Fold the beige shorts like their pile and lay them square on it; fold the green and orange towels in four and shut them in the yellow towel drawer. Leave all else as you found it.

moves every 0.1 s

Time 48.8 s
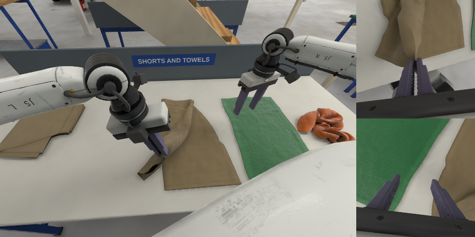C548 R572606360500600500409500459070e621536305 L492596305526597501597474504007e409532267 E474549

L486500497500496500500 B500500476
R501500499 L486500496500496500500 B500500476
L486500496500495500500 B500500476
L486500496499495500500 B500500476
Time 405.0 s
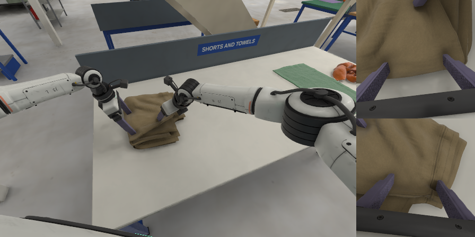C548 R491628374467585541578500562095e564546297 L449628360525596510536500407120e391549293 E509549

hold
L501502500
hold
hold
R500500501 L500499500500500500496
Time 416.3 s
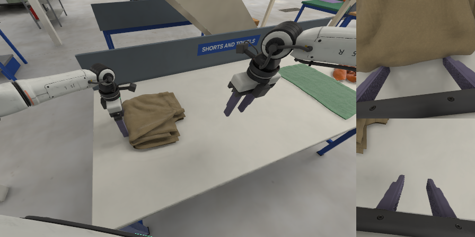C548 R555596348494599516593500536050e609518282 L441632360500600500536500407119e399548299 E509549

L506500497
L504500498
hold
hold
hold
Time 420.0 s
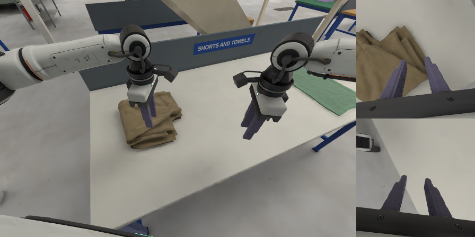C549 R561599327500600500514500599040e615520278 L480599338500600500486500401040e410537307 E509549

R501500499 L501500499 B487500464
R501500499 B484501455
L501500499500501500500 B482501448
B479501441
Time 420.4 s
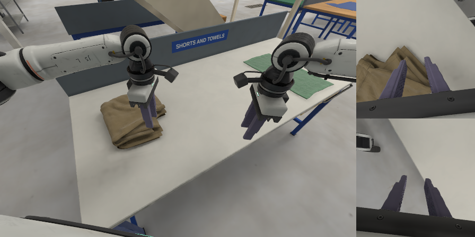C548 R561599327500600500514500599040e614520280 L480599338500600500486500401040e409537307 E509549

R501500500 B477501435
L501499500 B475502430
B474502425
B473502422
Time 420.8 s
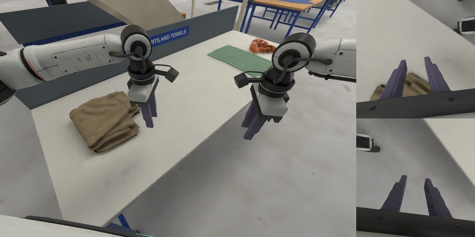C548 R561599327500600500514500599040e614520281 L480599338500600500485500401040e409537307 E509549

B473502420
B472502419
B472502419
B472502420
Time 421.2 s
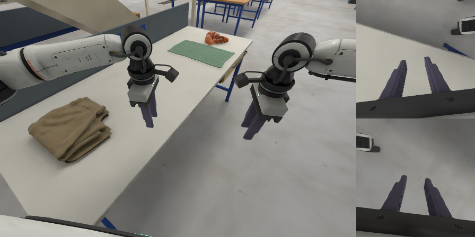C548 R561599327500600500514500599040e614520281 L480599338500600500485500401040e409537307 E509549

B473502422
B474502426
B475502430
B477502435
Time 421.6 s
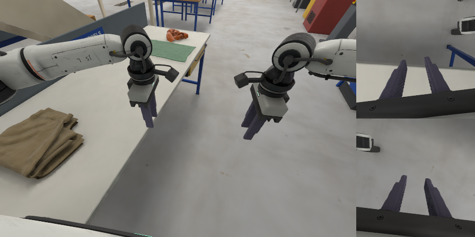C548 R561599327500600500514500599040e614520280 L480599338500600500485500401040e409537307 E509549

B480501441
B482501448
B485500456
R499500500 L499500500 B488500465
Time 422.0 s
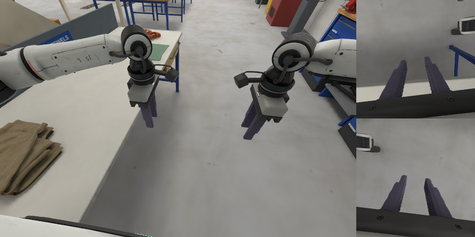C548 R561599327500600500514500599040e615520278 L480599339500600500485500401040e410537308 E509549

B491500473
B493500482
R499500501 L498501500 B497500491
B501500498
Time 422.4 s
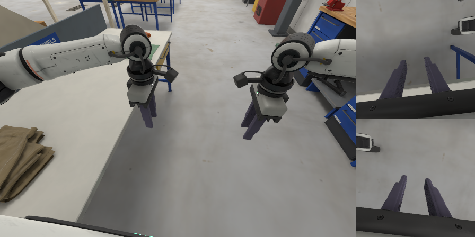C548 R561599327500600500514500599040e615520277 L479599338500600500485500401040e411537308 E509549

B505500501
B509500501
B513500500
B517500500
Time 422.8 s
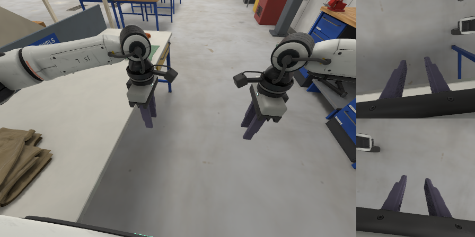C548 R561599327500600500514500599040e615520276 L479599338500600500485500401040e411537307 E509549

B521500500
B526500500
B530500500
B533500501
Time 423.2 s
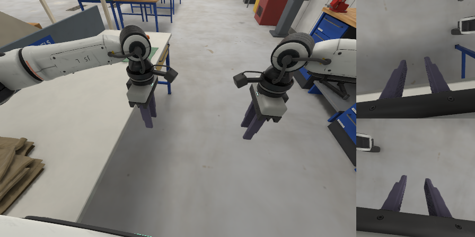C548 R561599327500600500514500599040e615520275 L479599338500600500485500401040e411537306 E509549

B537500501
B541500500
B544500500
B548500500
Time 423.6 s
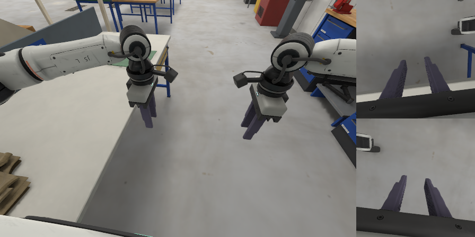C548 R561599327500600500514500599040e615520274 L479599338500600500485500401040e411537305 E509549

B551500501
B554500501
B557500501
B559500500
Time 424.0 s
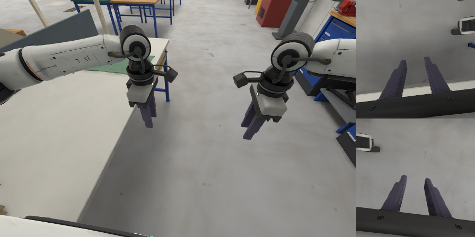C548 R561599327500600500514500599040e615520273 L479599338500600500485500401040e411537305 E509549

B562500500
B564500501
B567500501
B569500501
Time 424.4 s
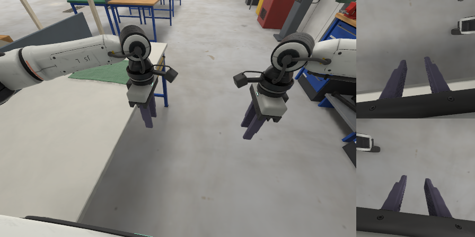C548 R561599327500600500514500599040e615520273 L479599338500600500485500401040e410537304 E509549

B570500501
B571500501
B573500501
B574500501
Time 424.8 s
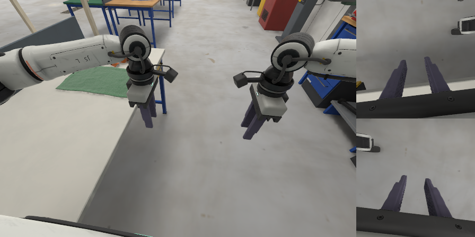C548 R561599327500600500514500599040e615520272 L479599338500600500485500401040e410537304 E509549

B574500500
B575500500
B576501501
B576501501
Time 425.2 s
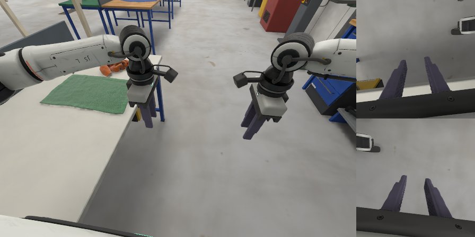C548 R561599327500600500514500599040e615520272 L479599338500600500485500401040e410537304 E509549

B575500501
B574500501
B574500501
L500500500 B574500501
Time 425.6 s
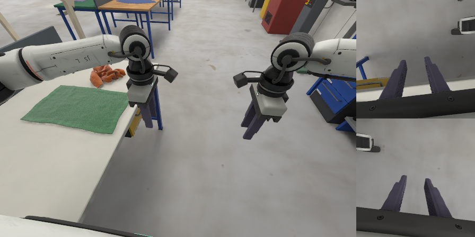C548 R561599327500600500514500599040e615520272 L479599338500600500485500401040e410537304 E509549

B572500501
B571500501
B569500500
B567500500
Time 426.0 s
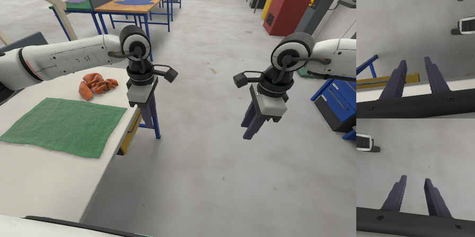C548 R561599327500600500514500599040e615520273 L479599338500600500485500401040e411537304 E509549

B565500501
B563500501
B561500501
B559500501
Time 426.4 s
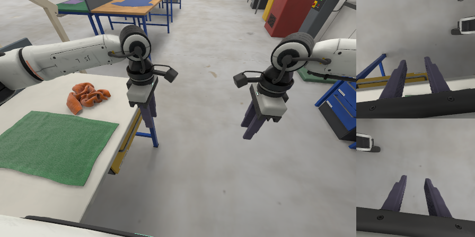C548 R561599327500600500514500599040e615520273 L479599338500600500485500401040e411537305 E509549

B556500501
B552500500
B549500500
B546500500
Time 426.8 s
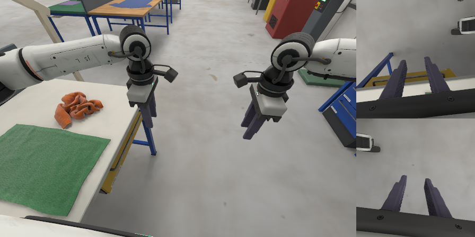C548 R561599327500600500514500599040e615520274 L479599338500600500485500401040e411537305 E509549

B542500501
B539500501
B535500500
B531500500
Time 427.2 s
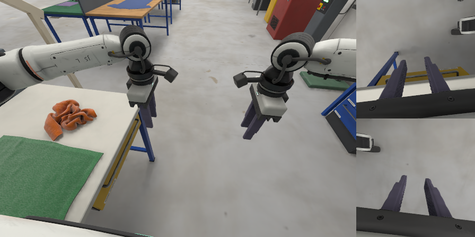C549 R561599327500600500514500599040e615520275 L479599338500600500485500401040e411537306 E509549

B527500500
B524500500
B520500500
B515500501
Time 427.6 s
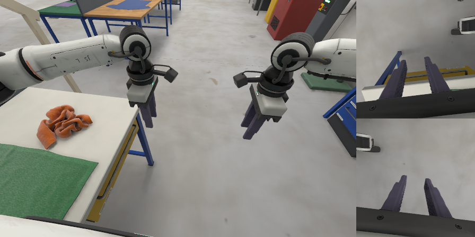C549 R561599327500600500514500599040e615520275 L479599338500600500485500401040e411537307 E509549

B511500501
B507500500
hold
B501500503
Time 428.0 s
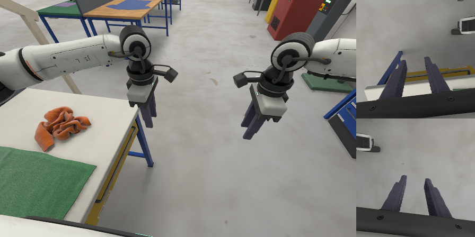C549 R561599327500600500514500599040e615520276 L479599338500600500485500401040e411537308 E509549

B501500510
B503500519
B505500526
R499500501 L499500500500499500500 B507500533
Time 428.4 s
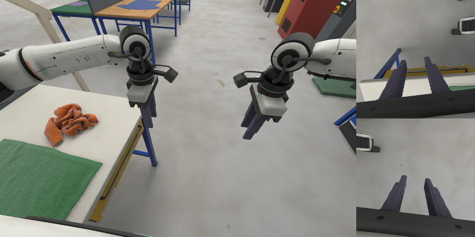C548 R561599327500600500514500599040e616520275 L479599338500600500486500401040e412537309 E509549

B508500539
R499500500 B509500546
B510501552
B511501558
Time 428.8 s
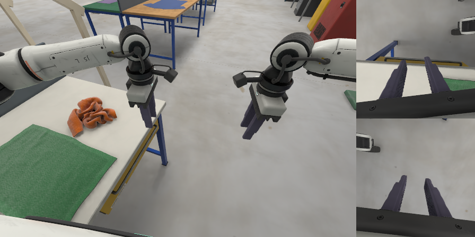C548 R561599327500600500514500599040e616520274 L479599338500600500486500401040e413537309 E509549

R499500500 B512501563
L499500500 B512501568
B513501572
B514501576
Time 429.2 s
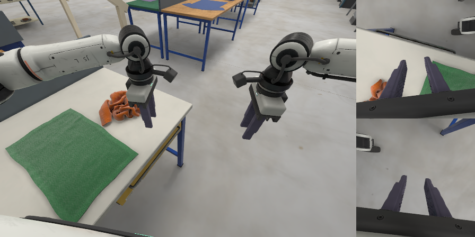C548 R561599327500600500514500599040e617520273 L479599338500600500486500401040e413537310 E509549

B515501579
R500500501 B515501581
R499500501500499500500 B515501582
R499500500 B516501583
